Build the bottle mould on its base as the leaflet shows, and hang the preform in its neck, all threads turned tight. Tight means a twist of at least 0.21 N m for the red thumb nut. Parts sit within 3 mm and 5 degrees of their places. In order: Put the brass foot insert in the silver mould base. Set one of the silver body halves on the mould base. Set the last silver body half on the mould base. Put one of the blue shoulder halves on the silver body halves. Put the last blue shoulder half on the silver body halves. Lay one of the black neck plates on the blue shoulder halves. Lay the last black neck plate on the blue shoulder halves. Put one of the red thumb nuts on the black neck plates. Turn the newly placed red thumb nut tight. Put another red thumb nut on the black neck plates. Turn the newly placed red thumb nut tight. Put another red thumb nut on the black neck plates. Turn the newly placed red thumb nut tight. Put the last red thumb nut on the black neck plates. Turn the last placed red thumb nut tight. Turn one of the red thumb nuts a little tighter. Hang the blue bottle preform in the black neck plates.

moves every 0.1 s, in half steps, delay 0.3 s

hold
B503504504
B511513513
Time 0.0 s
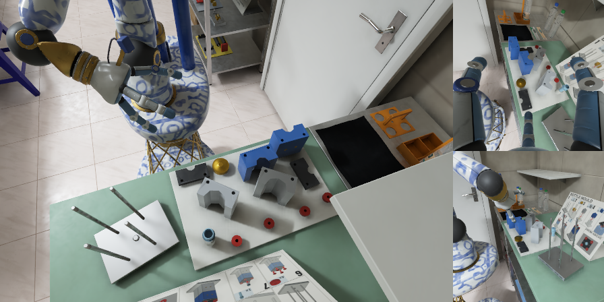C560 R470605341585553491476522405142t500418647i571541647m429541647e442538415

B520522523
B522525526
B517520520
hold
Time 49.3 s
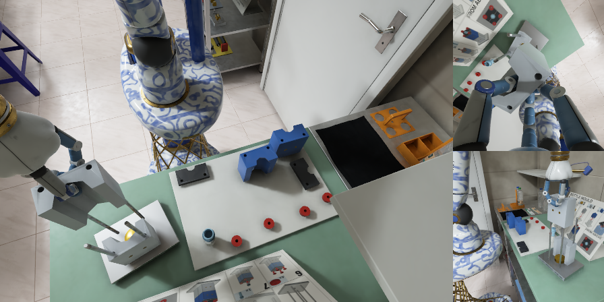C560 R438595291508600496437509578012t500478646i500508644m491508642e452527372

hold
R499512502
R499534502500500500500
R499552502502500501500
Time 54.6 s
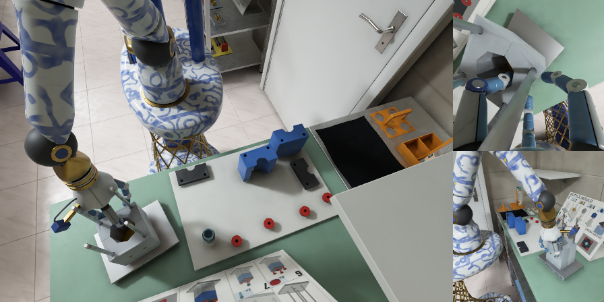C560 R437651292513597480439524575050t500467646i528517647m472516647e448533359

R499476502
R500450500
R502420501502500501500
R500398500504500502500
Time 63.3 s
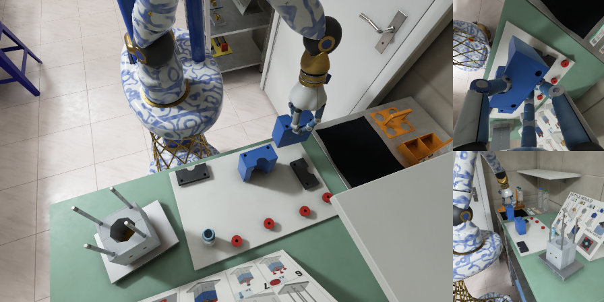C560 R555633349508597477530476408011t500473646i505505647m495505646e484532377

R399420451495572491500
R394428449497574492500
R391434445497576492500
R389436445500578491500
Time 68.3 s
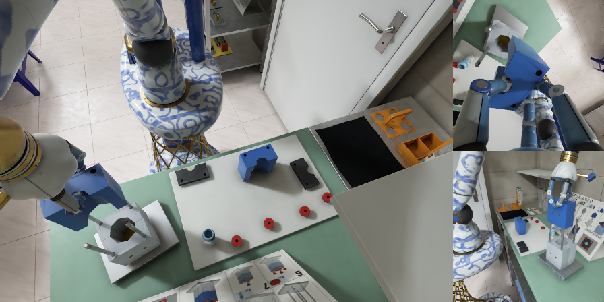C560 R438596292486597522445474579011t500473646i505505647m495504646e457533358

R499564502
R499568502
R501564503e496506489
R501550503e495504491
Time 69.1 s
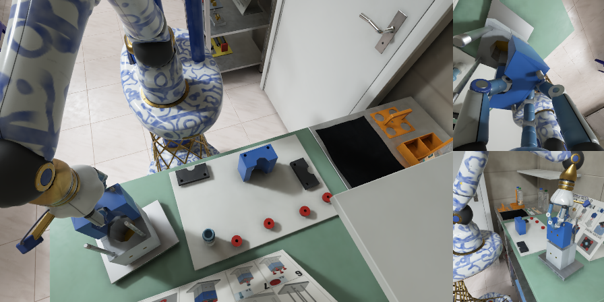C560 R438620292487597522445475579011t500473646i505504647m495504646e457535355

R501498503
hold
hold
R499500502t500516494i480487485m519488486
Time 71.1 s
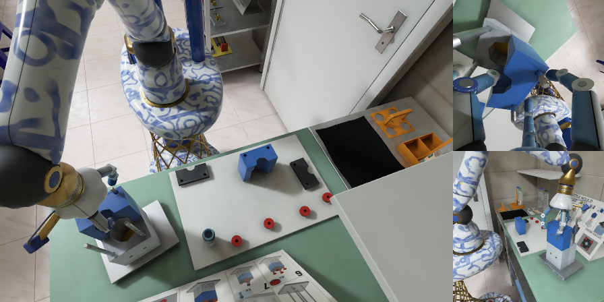C560 R438623292487597521445476580074t500449647i536521646m464521647e457535354

R500480500t500504500
R502458501t500501500i501501500m499500500
R502436501498498499500
R505422502495490496500
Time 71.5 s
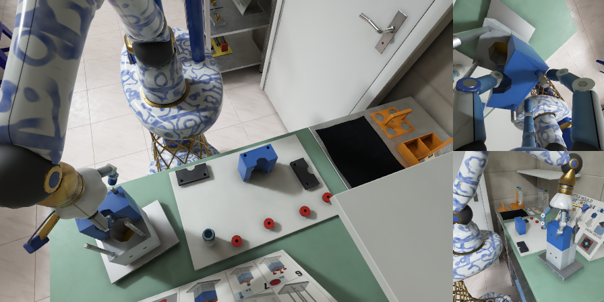C560 R438623292487597521445476580071t500455647i537521646m463522647e457535354

R522430505487460485500i501500500
R540450509479428478500
R549470513477410479500
R552484512477404483500
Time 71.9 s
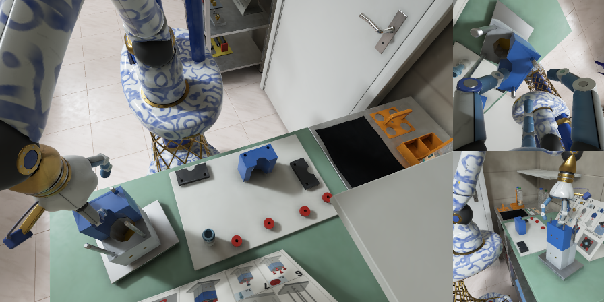C560 R438610292488598518442478578071t500455647i537522646m463521647e457533359

R552496512478404490500
R553502514480404496500
R552504516482402501500
R552506516482402505500
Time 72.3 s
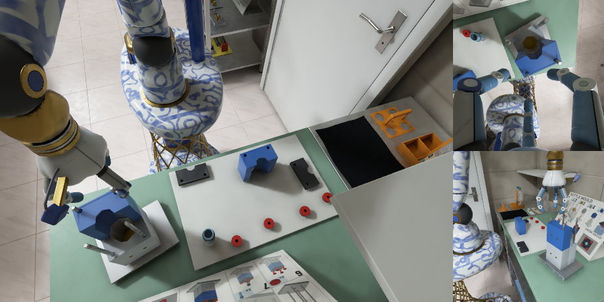C560 R448603294498600497405499530071t500456647i538522646m463521647e455527375

R552510516483404510500
R553512519482404512500
R552512521483404514500
R551514522486404518500
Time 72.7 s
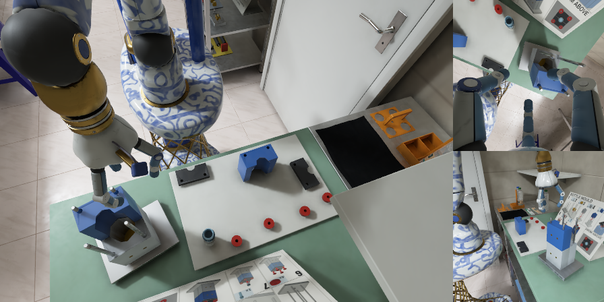C560 R460604297504599484409497459071t500456647i538522646m463521647e454525385

R549516522487406520500
R551516522488406523500
R552518525488404523500
R550518526490404524500
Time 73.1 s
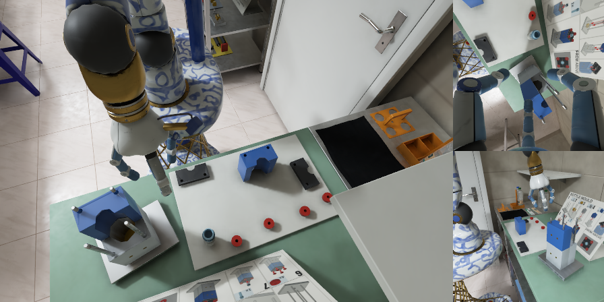C560 R472607301508597476461481410071t500456647i538522646m463521647e454524392

R550520526491404526500
R549520528491404526500
R550522531493406525500
R549522532495406526500
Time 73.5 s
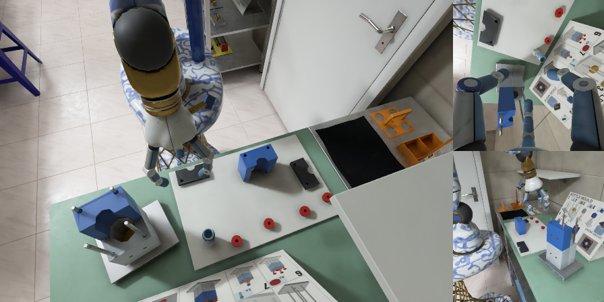C560 R483611306509596473533472410071t500456647i538522646m463521647e454524395

R548522530496404524500
R547524532496404524500
R547526536496404524500
R547526536498404523500
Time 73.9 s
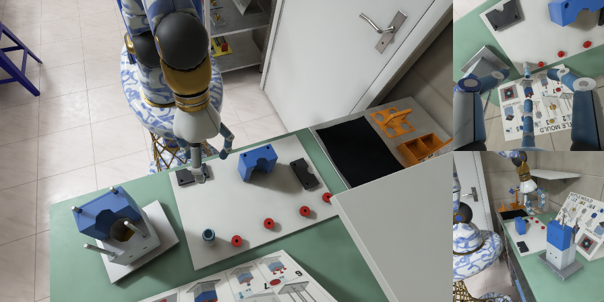C560 R493616312508596474588481457071t500456647i538522646m463521647e455524395

R546526535499404522500
R545528537500402520500
R546530540501402518500
R545532542502402516500
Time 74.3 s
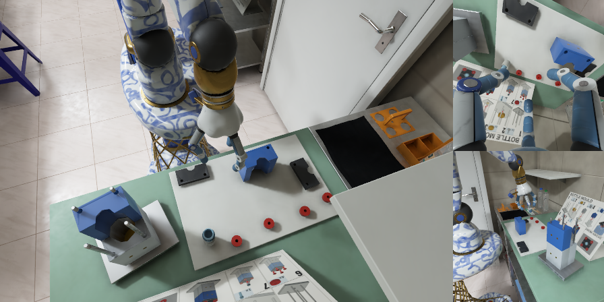C560 R504621320508597478596498527071t500456647i538522646m463521647e457524392

R545534542501402512500
R542536543502402510500
R542538544503404508500
R539540541504410506500
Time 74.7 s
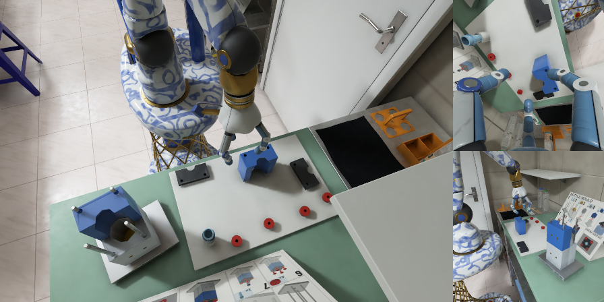C560 R513628328508598484552509585071t500456647i538522646m463521647e461525388

R528540532504430502500
R519536521505454498500
R509522510503478497500
R503506503
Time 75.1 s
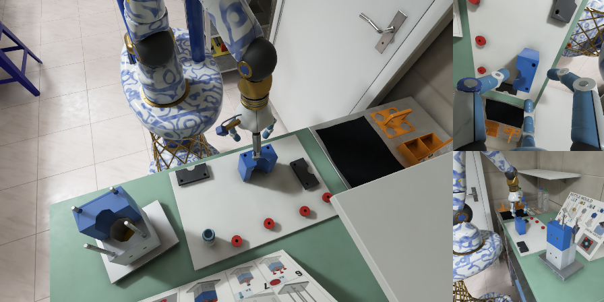C560 R522635337509599492491509599071t500456647i538522646m463521647e466526383

R499498502500500500500
hold
hold
hold
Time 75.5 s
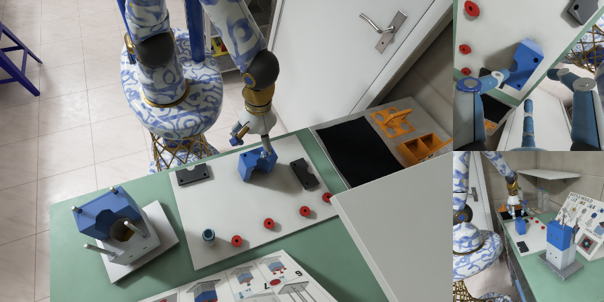C560 R525642341511599497462507592071t500456647i538522646m463521647e469527379

hold
R501508498511500509500
R503514497522498519500
R507522494529498524500
R506526496531500524500
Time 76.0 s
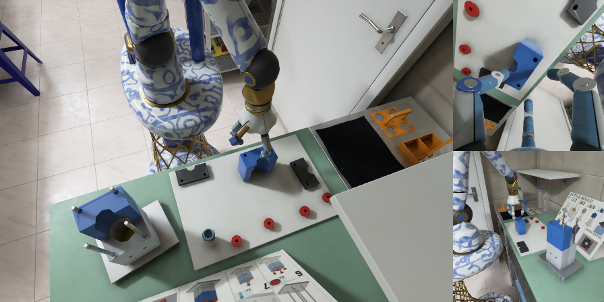C560 R525641341511599497462507592071t500456647i538522646m463521647e469527379

R503532497521500516500
R501536498509500508500t500503500i498499500m503499500
R500534500t500505500i496498500m505498500
R502530501t500505500
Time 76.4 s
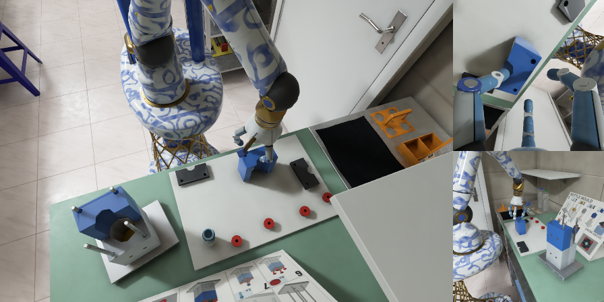C560 R526646341495598517462483591071t500456647i538522646m463521647e478533366

R500518500t500505500i496498500m505497500
Rt500505500i496498500m505497500
Rt500505500i496498500m505497500
Rt500505500i496498500m505497500
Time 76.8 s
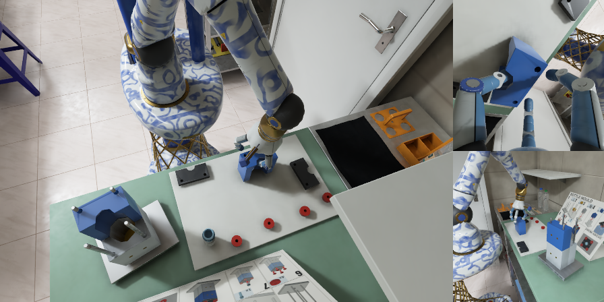C560 R526653340491597521463477590064t500460647i535520646m466520647e482537361

Rt500505500i496498500m505497500
Rt500505500i496498500m505497500
Rt500505500i496498500m505497500
Rt500505500i496498500m505497500
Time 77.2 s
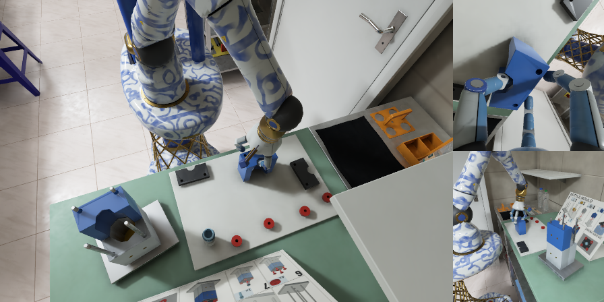C560 R526654340491597521463477590053t500465647i531518646m471517647e482538360

Rt500505500i496498500m505497500
R499500502t500500499i496498500m505497500
Rt500499500i496498501m505497500
R499500502i496497501m505497500
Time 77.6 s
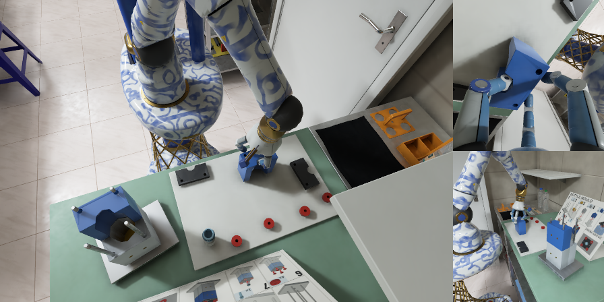C560 R526654340491597521463478590042t500471647i527516646m477514647e482538360

Ri496497500m505497500
Ri495497500m505497500
Ri495497500m505497500
Ri495497500m505497500
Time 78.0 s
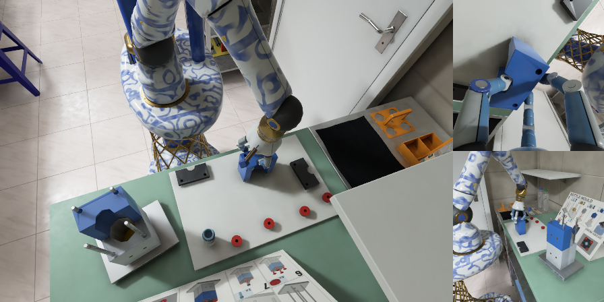C560 R526654340491597521463477590036t500470647i523514647m482511647e482538360

Ri495497500m505497500
Ri495497499m506496499
Ri495497500m506496499
Ri495497500m506495499
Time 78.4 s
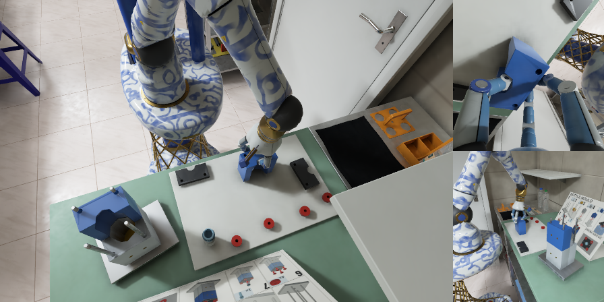C560 R526654340491597521463477590027t500470647i517510647m488508647e482538360

Ri495497500m506495499
Ri494497499
Ri494496499m504496498
Ri494496499
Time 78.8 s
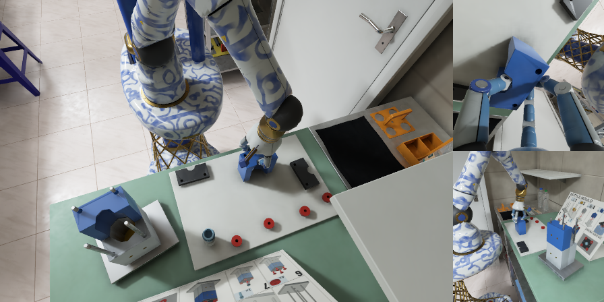C560 R526654341491597521463477590020t500470647i512507647m492506648e482538360

Rt500507498i493495496m510492494
Rt500519493i479487484m524484482
Rt500530485i468480469m535478466
Rt500532482i466479464m537477460
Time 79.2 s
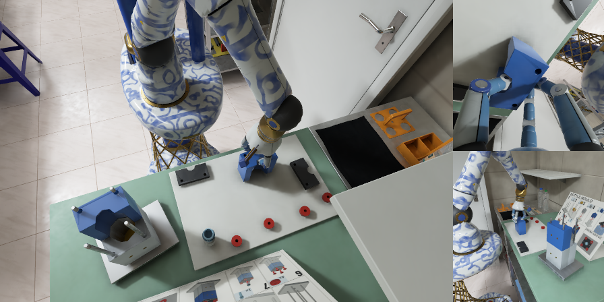C560 R526654341491597521463477590016t500470647i508506648m493506649e482538360

Rt500532483i466479465m537477461
hold
hold
hold
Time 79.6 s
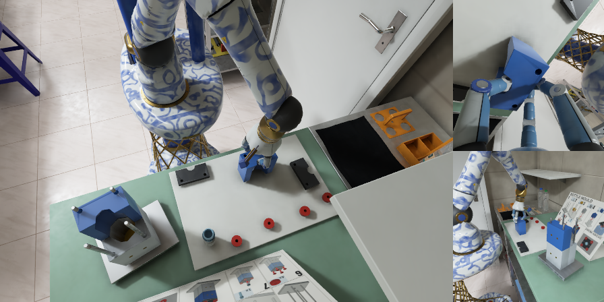C560 R526654341491597521463477590011t500473646i506505646m496504647e482538360

hold
R499494497
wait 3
R494472499496506498500
R483446495495516498500
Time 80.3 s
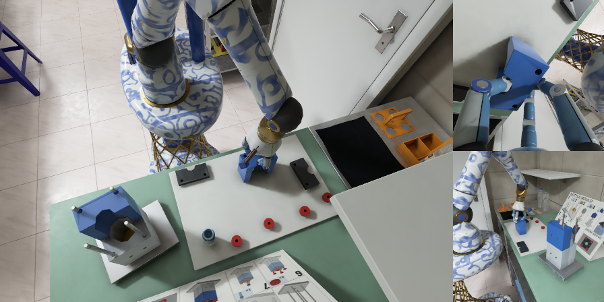C560 R526654340491597521463477590011t500474646i506505646m496504647e482538360

R461418485492536494500
R440396473490556493500
R424390464491572492500
R417396459491580490500
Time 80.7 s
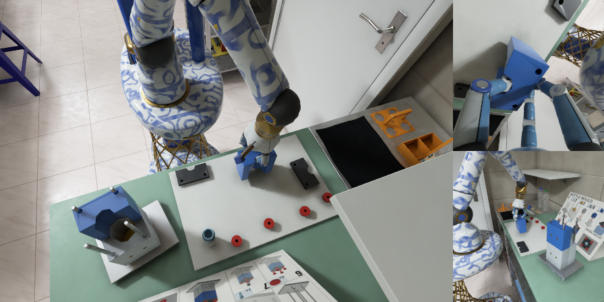C560 R523647339494598520471479593011t500474646i506505646m496504647e479535363

R415404454496584489500
R413406449498586490500
R416412443499586488500
R417418440500586489500
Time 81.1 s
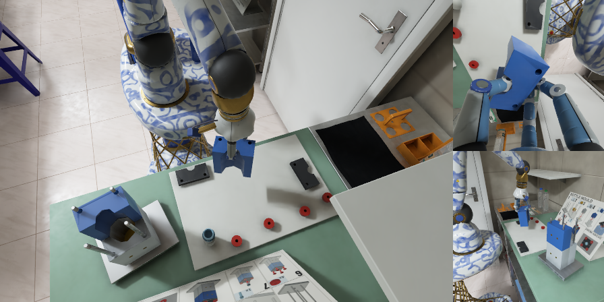C560 R508626332510599512523486596011t500474646i506505646m496504647e463526381

R419422436502586490500
R422424433503584488500
R423428427505584489500
R424432423507586490500
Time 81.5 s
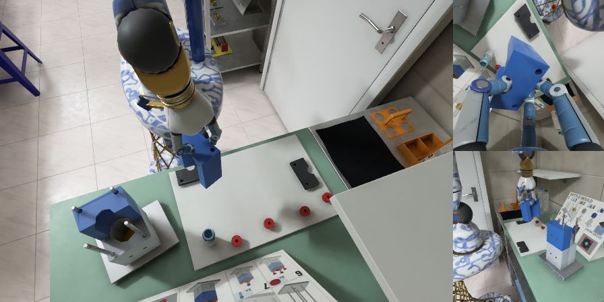C560 R490608319524597502575480563010t500474646i506505646m496504647e455524392

R427436418506586492500
R430440417508584492500
R432446411509584495500
R434454406511586496500
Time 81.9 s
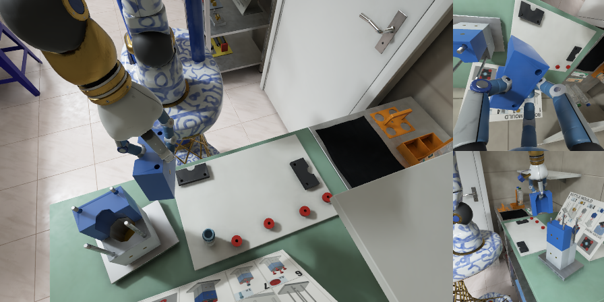C560 R474594303530595489596471504010t500473646i506505646m496504647e453524391

R440470404512584499500
R444488408512578503500
R462512433509556504500
R480526465505530502500
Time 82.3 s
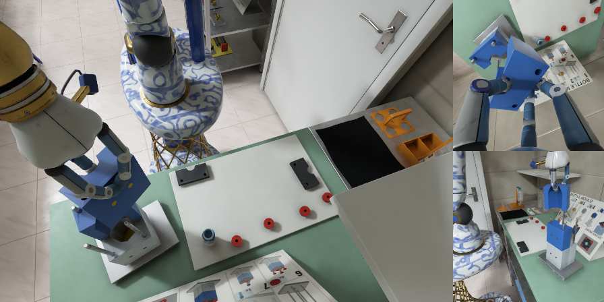C560 R459584283523595479577469445010t500473646i506505646m496504647e453526379

R493518490501512503500
hold
R501496503
hold
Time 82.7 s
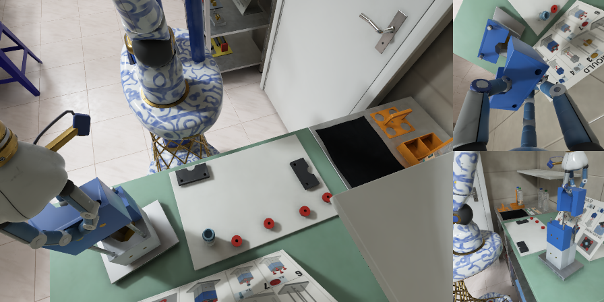C560 R452587270515597479553475419010t500473646i506505646m496504647e454530364

R501496503
R499502506502502501500
R498510510502504501500
R496512509
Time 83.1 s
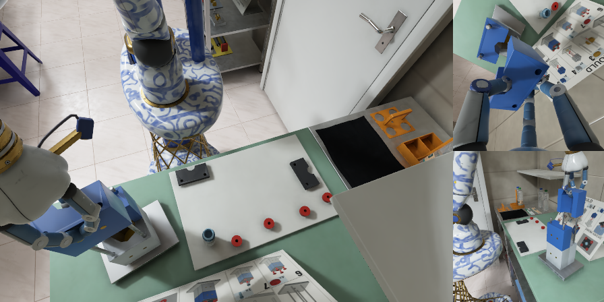C560 R452588270514597478553474419010t500473646i506505646m496504647e454530364

R498508505
R499506502
R499504502
R499500502
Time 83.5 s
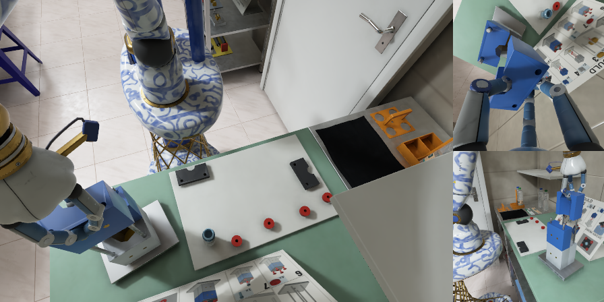C560 R451591271513597478551475418010t500473646i506505646m496504647e454530365

hold
hold
hold
hold
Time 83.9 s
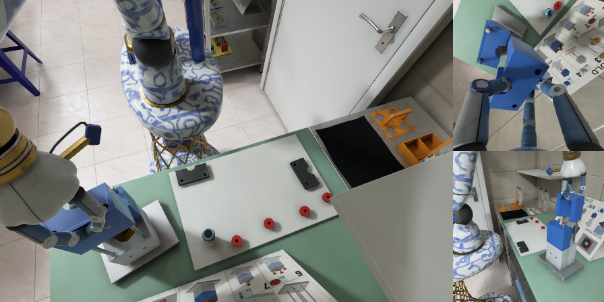C560 R451593271513597478552475418010t500473646i506505646m496504647e454530365

R500496504
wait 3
R499500502
R499506502
R499510502
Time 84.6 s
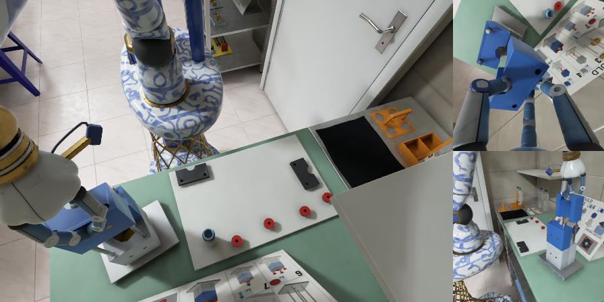C560 R451593272513597478552475418010t500473646i506505646m496504647e454530365

R499508502
R499504502t500530484
hold
hold
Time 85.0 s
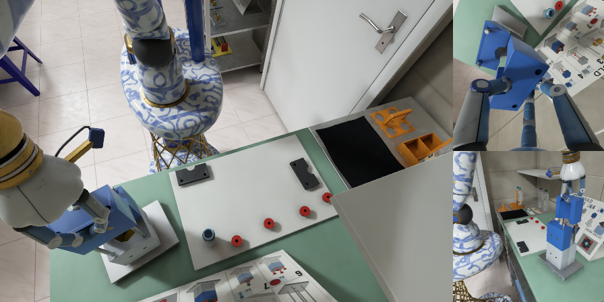C560 R451595272513597478552475418010t500474646i506505646m496504647e454530365

R499502502
R497498501
R501498498
R502498496
R503498497
R504498500
R502498505
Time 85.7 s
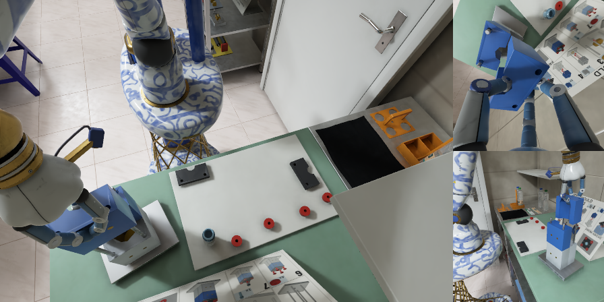C560 R451595272513597479552475418010t500474645i506505646m496504647e454530365

R501498507
R499498508
R497498507
R497498503
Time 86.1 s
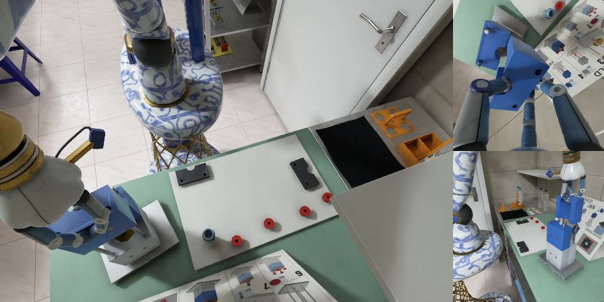C560 R451595272513597479552475418010t500474645i506505646m496504647e454530365

R496498498
R500498496
R502498495
R503496499
